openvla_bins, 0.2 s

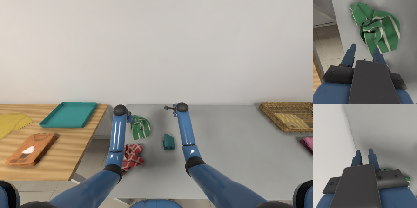R 153 59 871, -3 15 99, 4 99 -14, 22. L -209 138 809, 0 43 90, 94 31 -15, 51. Base. Head 0 42. Camera 1600, 0 -74 -67

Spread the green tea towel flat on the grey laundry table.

128 128 128 128 128 128 60 129 129 129 126 127 127 167 128 128 128 128 128
